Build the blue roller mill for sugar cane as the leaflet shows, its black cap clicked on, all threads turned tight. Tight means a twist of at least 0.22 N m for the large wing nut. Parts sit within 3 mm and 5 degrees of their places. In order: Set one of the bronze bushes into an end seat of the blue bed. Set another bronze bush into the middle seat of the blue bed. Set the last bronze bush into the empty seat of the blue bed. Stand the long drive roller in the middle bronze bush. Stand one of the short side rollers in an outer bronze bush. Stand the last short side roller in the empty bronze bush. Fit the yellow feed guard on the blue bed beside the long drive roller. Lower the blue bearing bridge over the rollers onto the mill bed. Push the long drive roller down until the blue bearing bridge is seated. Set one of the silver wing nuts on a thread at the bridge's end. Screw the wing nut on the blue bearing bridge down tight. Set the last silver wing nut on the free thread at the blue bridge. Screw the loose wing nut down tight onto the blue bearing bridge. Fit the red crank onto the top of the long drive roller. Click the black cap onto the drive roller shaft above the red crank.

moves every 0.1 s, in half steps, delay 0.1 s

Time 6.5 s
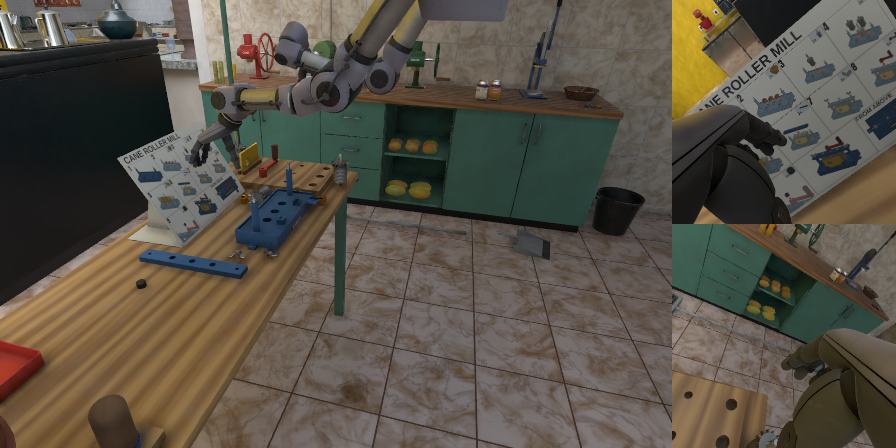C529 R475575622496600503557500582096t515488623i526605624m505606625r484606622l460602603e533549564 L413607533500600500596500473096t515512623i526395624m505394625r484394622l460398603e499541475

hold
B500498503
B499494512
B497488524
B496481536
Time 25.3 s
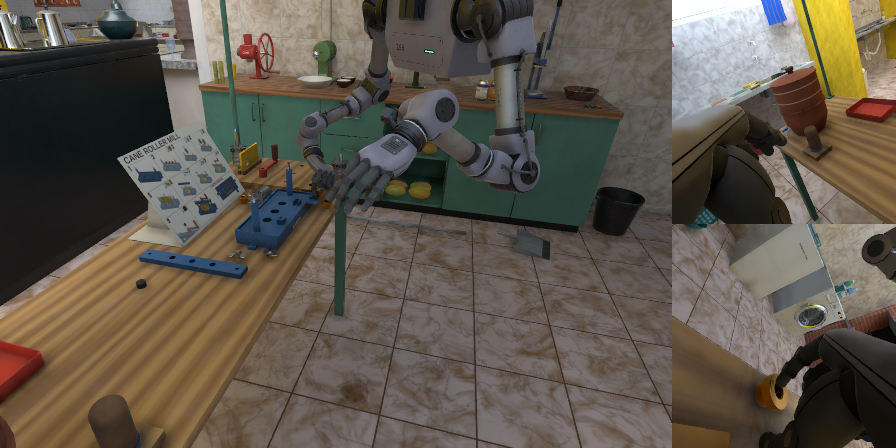C529 R485653580481589458577487437025t515523624i524582625m505543575r489540566l473537560e536574647 L508582422460591494556530577096t515512623i526395624m505394625r484394622l460398603e604589474

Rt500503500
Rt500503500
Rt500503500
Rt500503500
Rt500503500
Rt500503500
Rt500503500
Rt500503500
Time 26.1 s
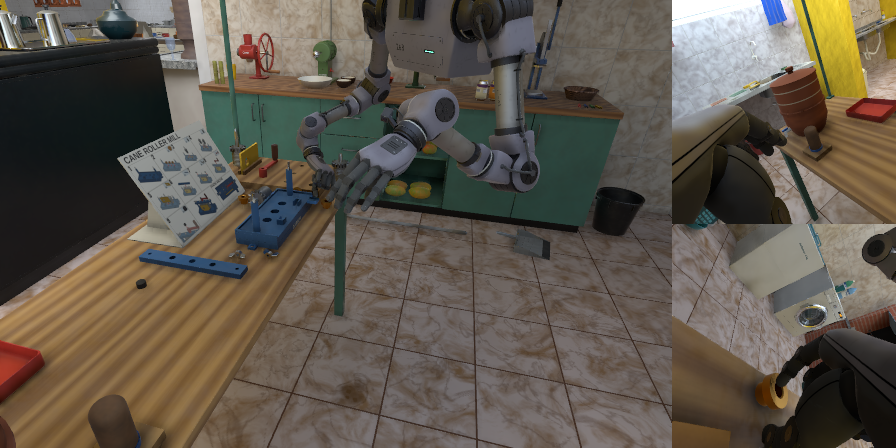C529 R485653580481589458577487437019t515529624i524582625m505543575r489540566l473537560e536574647 L508582422460591494556530577096t515512623i526395624m505394625r484394622l460398603e604589474

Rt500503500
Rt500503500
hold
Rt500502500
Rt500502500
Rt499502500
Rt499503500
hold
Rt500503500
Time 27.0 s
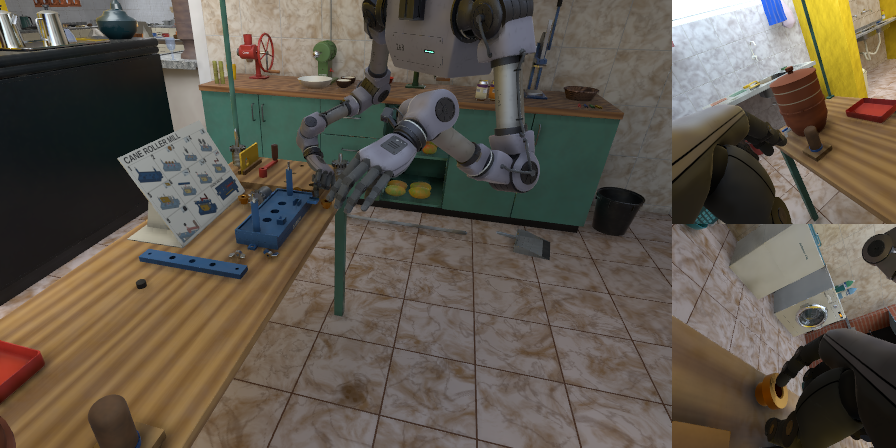C529 R485653580481589458577487437013t515535624i524582625m505543575r489540566l473537560e536573647 L508582422460591494556530577096t515512623i526395624m505394625r484394622l460398603e604589474

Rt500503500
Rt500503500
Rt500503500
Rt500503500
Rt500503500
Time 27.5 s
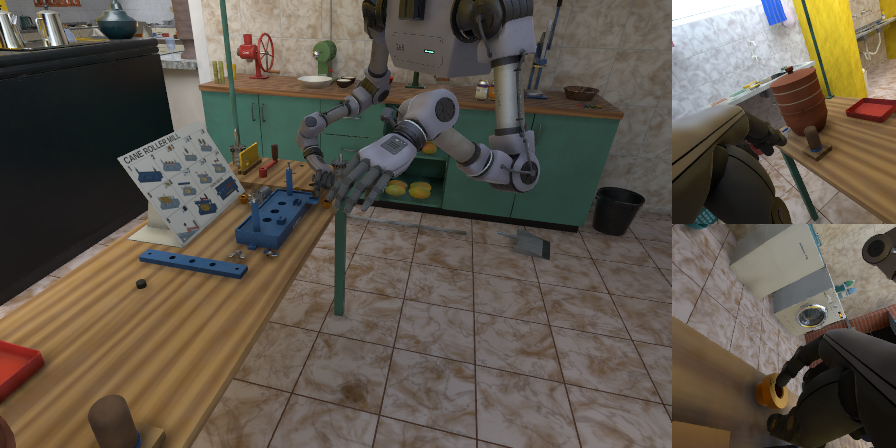C529 R485653580481589458577487437009t515539624i524582625m505543575r489540566l473537560e536573647 L508582422460591494556530577096t515512623i526395624m505394625r484394622l460398603e604589474

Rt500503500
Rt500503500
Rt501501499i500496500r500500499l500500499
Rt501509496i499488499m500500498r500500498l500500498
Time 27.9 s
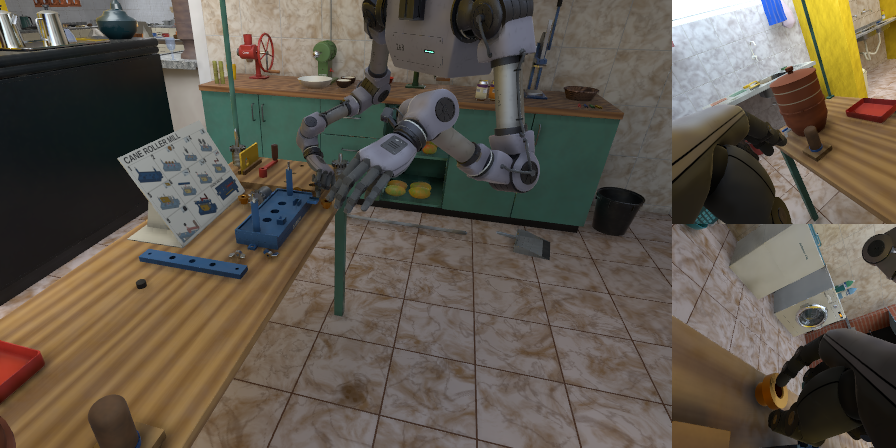C529 R485653580481589458577487437006t515542624i524582625m505543575r489540566l473538560e536573647 L508582422460591494556530577096t515512623i526395624m505394625r484394622l460398603e604589474

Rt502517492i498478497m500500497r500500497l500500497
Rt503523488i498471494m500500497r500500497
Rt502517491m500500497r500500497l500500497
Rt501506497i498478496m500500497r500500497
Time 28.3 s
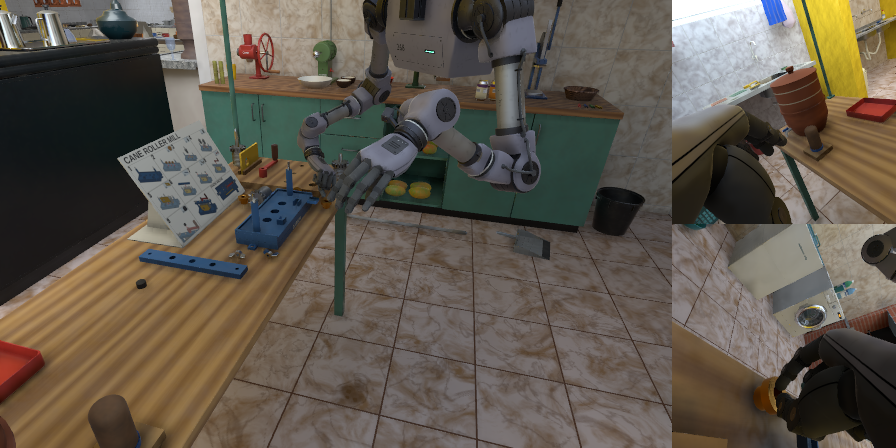C529 R487653579481589458577486437000t518562614i523571623m505544571r489541562l473538556e536574646 L508582421460591494556530577096t515512623i526395624m505394625r484394622l460398603e604589474

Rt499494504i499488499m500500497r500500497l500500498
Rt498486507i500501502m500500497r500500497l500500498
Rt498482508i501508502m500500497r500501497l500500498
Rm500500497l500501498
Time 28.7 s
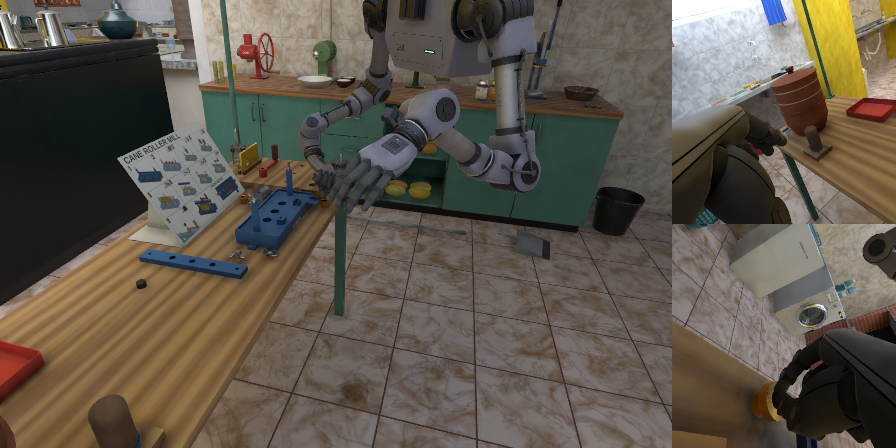C529 R486653579480589458577487437000t516550621i523571624m505544568r488541559l473538554e536574647 L508582422460591494556530577096t515512623i526395624m505394625r484394622l460398603e604589474

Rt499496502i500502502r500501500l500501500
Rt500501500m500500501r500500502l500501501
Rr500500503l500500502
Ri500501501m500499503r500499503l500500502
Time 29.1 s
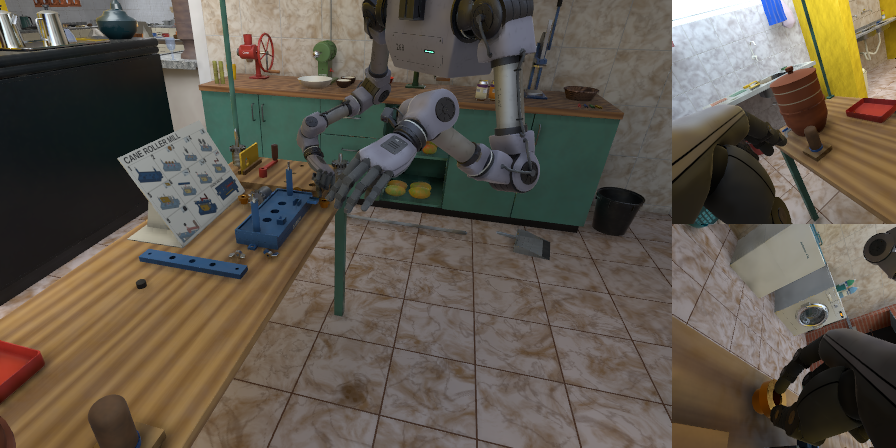C529 R485653580480589458577487437000t516546623i523572624m505544567r488541560l473539554e536573647 L508582422460591494556530577096t515512623i526395624m505394625r484394622l460398603e604589474

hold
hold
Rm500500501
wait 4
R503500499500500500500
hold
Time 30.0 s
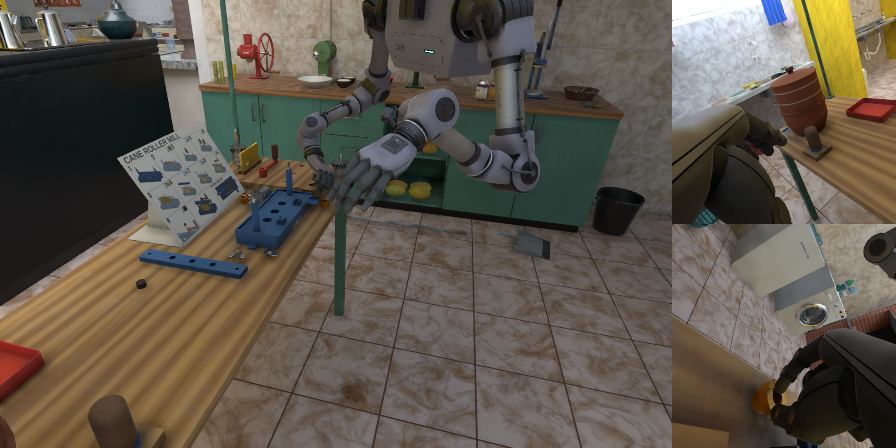C529 R485653580480589458577487437000t516546623i523573624m505543570r489541562l473538556e536573647 L508582422460591494556530577096t515512623i526395624m505394625r484394622l460398603e604589474

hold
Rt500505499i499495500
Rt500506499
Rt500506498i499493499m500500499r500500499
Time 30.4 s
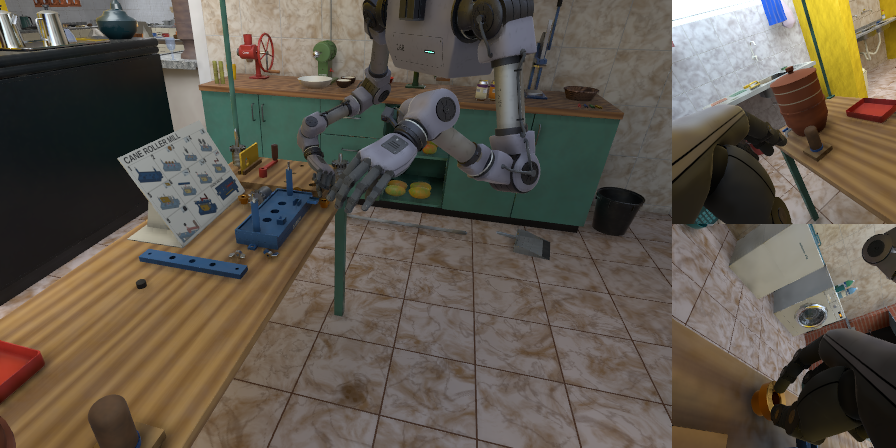C529 R486652579481589458577487437000t516548622i523573625m505543570r489541562l473538556e536573647 L508582421460591494556530577096t515512623i526395624m505394625r484394622l460398603e604589474

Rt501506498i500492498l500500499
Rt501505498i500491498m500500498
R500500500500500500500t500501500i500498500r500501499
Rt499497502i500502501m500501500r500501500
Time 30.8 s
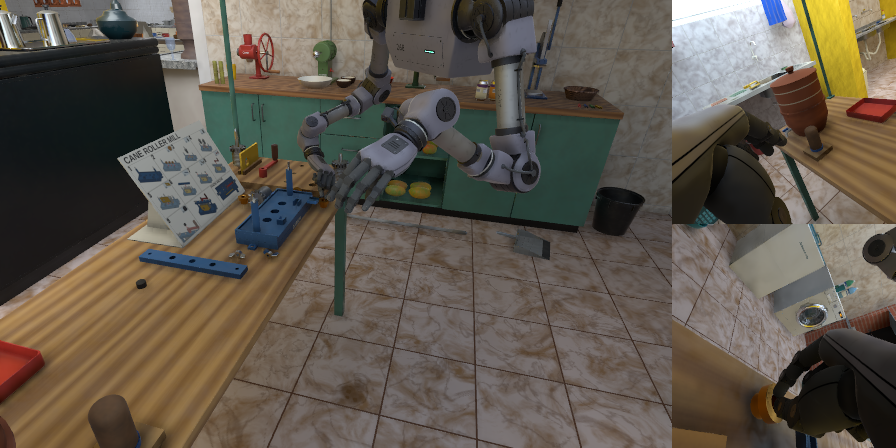C529 R486652579481589458577487437000t516554620i522566624m505544568r489541561l473538555e536573647 L508582421460591494556530577096t515512623i526395624m505394625r484394622l460398603e604589474

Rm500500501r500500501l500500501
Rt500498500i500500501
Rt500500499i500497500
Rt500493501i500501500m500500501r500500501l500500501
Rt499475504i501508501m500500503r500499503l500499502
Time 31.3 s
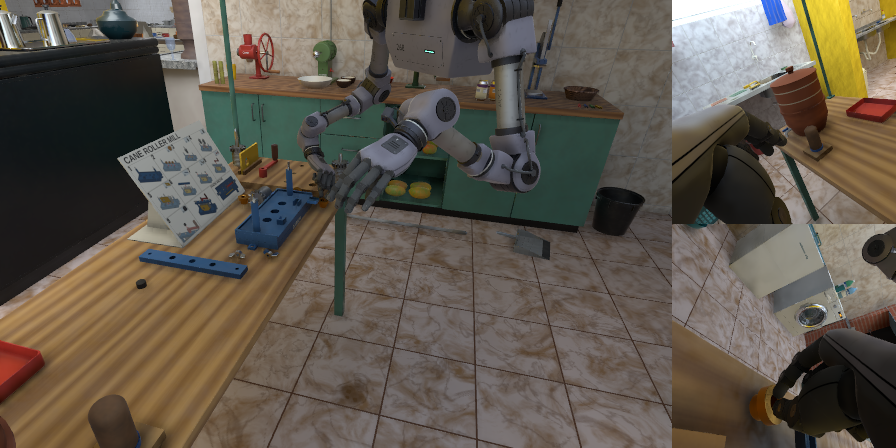C529 R486652579481589458577487437000t516552621i522566625m505544569r489541562l473538556e536573647 L508582422460591494556530577096t515512623i526395624m505394625r484394622l460398603e604589474

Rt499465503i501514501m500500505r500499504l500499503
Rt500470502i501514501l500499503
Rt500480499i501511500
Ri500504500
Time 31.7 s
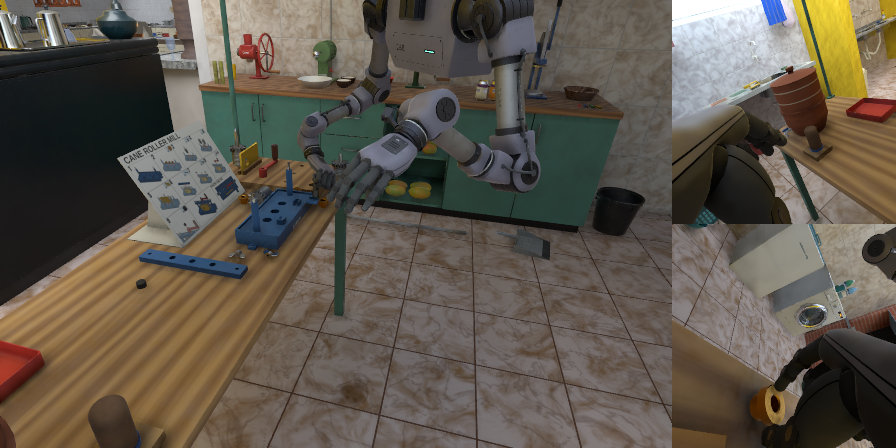C529 R486652579481589458577487437029t515518625i523580626m505544574r489540566l473537559e536573647 L508582422460591494556530577096t515512623i526395624m505394625r484394622l460398603e604589474

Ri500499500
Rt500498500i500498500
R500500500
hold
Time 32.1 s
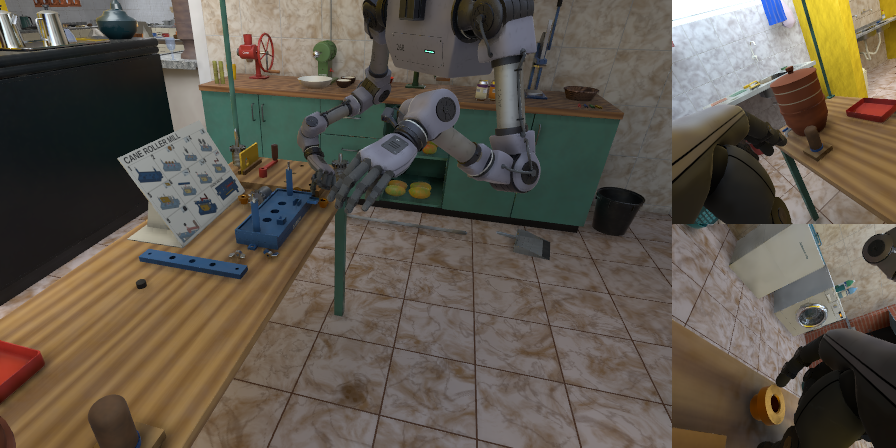C529 R486652579481589458577487437036t515512624i524581626m505544574r489540566l473537559e536573647 L508582422460591494556530577096t515512623i526395624m505394625r484394622l460398603e604589474

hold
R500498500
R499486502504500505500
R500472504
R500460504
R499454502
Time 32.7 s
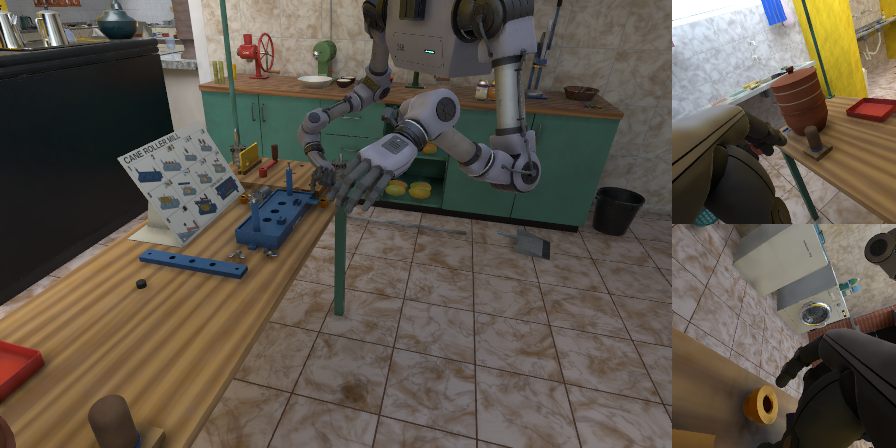C529 R486647580479589460577490437036t515512624i524581626m505544574r489540566l473537559e536570651 L508582422460591494556530577096t515512623i526395624m505394625r484394622l460398603e604589474

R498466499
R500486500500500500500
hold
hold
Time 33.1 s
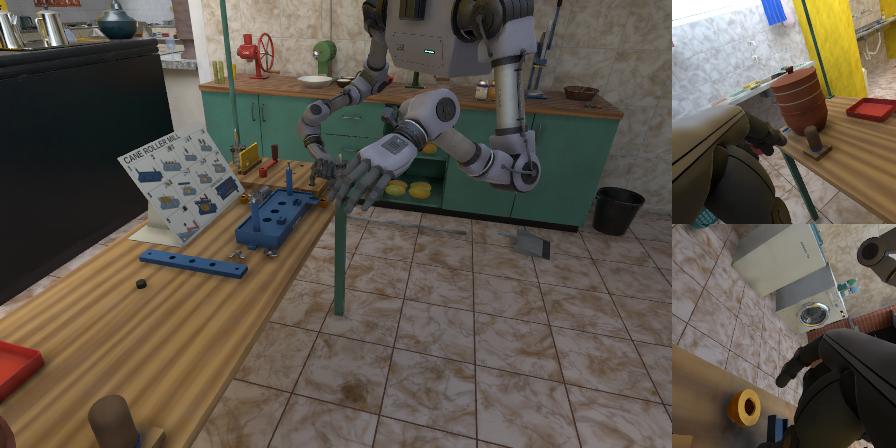C529 R485643580479589460577490437036t515512624i524581626m505544574r489540566l473537559e534566655 L508582421460591494556530577096t515512623i526395624m505394625r484394622l460398603e604589474

R502494497500510500500
R503488495500520500500
R506484494500530500500
R506484494500534500500
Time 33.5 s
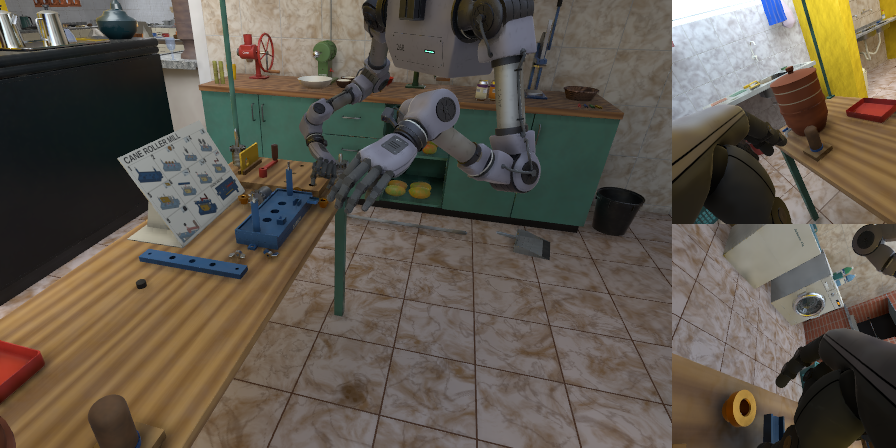C529 R486641579474589463569490428036t515512624i524581626m505544574r489540566l473537559e536563657 L508582422460591494556530577096t515512623i526395624m505394625r484394622l460398603e604589474

R505484492500536500500
R505490492500536500500
R504496490499536502500
R506500490499536502500
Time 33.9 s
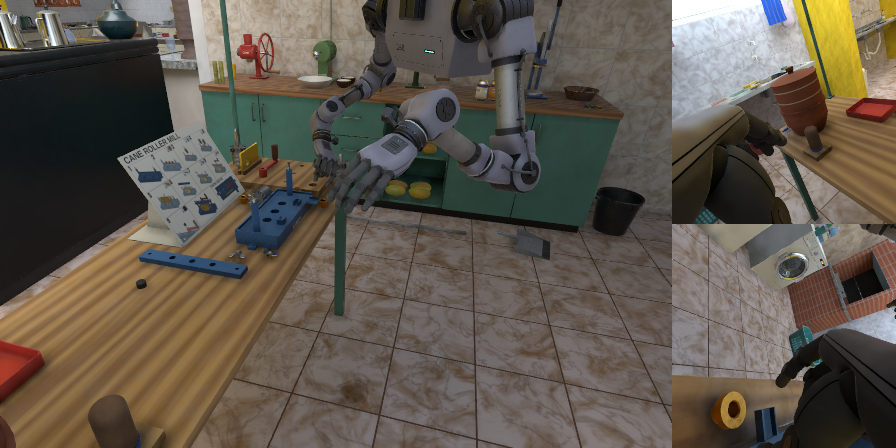C529 R486639578465589471547490412036t515512624i524581626m505544574r489540566l473537559e545561658 L508582422460591494556530577096t515512623i526395624m505394625r484394622l460398603e604589474

R506506490499536502500
R505512492500534500500
R504516490500534500500
R504518490500532500500
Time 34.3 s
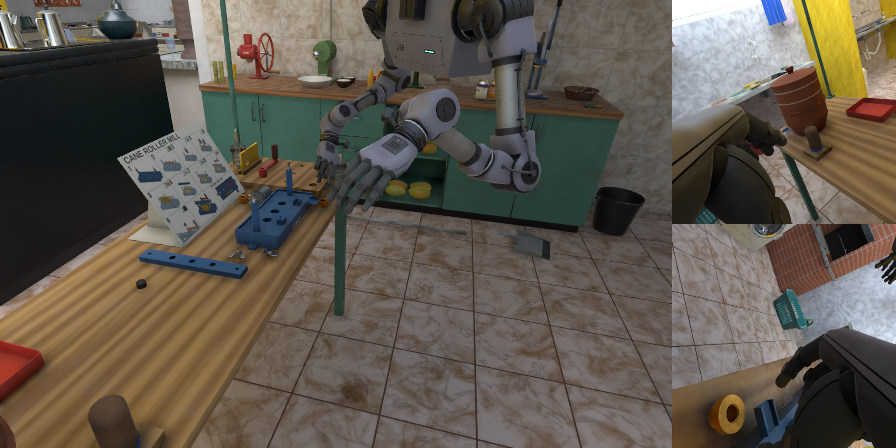C529 R487641576459589480524490403036t515512624i524581626m505544574r489540566l473537559e559565651 L508582422460591494556530577096t515512623i526395624m505394625r484394622l460398603e604589474

R504516493500526500500
R505512496500518500500
R501506498502510501500
hold
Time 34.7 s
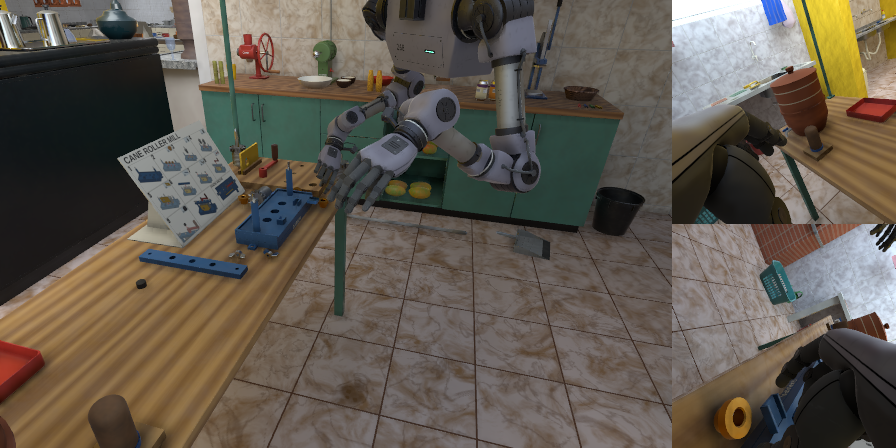C529 R488643576457589487510490401036t515512624i524581626m505544574r489540566l473537559e567568643 L508582422460591494556530577096t515512623i526395624m505394625r484394622l460398603e604589474

hold
hold
R499522502499500502500
R501542503
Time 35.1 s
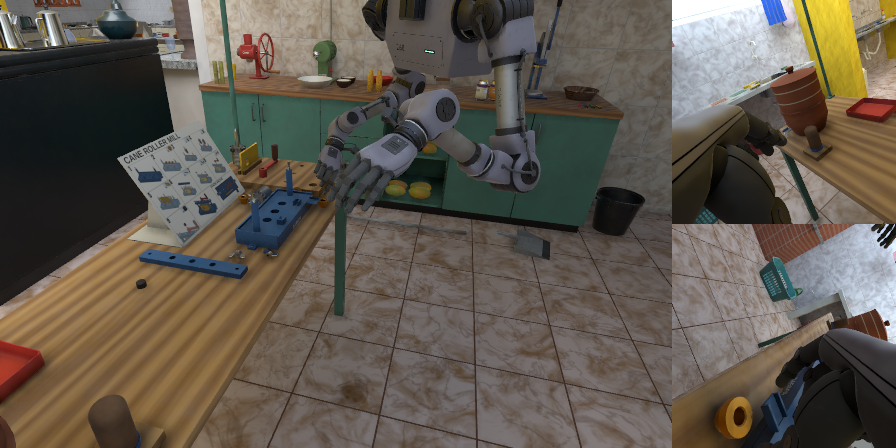C529 R488645576457589487510490401036t515512624i524581626m505544574r489540566l473537559e567568642 L508582422460591494556530577096t515512623i526395624m505394625r484394622l460398603e604589474

R502544501
R500538500
R500534500
R500530500
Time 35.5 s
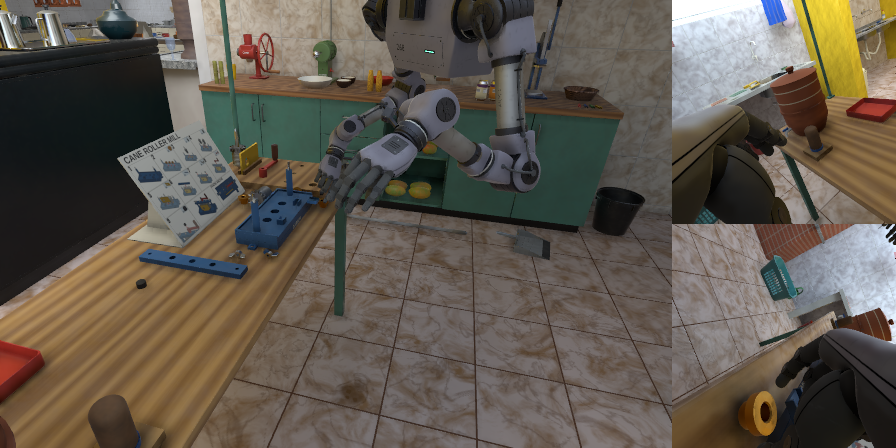C529 R488653576456589487510490401036t515512624i524581626m505544574r489540566l473537559e566571638 L508582421460591494556530577096t515512623i526395624m505394625r484394622l460398603e604589474

R500516500
R500506500
hold
Rt500503500i500497500
R500500500t500505500i499495500
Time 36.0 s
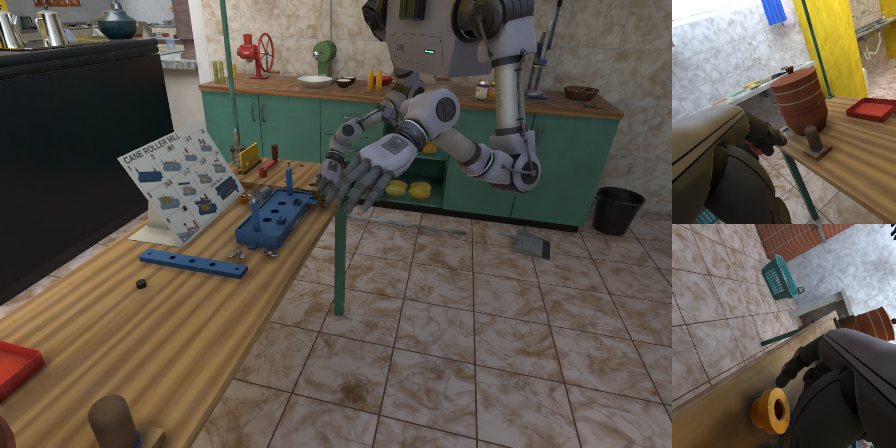C529 R488655576456589487510490401035t515512624i524581626m505544574r489540566l473537559e566572638 L508582422460591494556530577096t515512623i526395624m505394625r484394622l460398603e604589474

hold
Rt500504500i499495500
Rt500503500i499495500
Rt500503500i500495500
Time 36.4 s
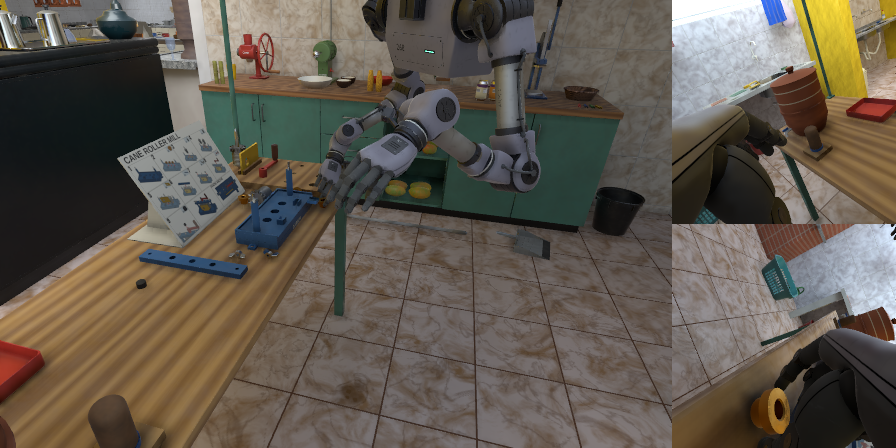C529 R488655576456589487510490401027t515517624i523574626m505544574r489540566l473537559e566572638 L508582422460591494556530577096t515512623i526395624m505394625r484394622l460398603e604589474

Rt500504500i500495500
Rt500504500i500501500
Rt500504500i500501500
Ri499495499
Rt501514497i499483496m500500498r500501498l500501498
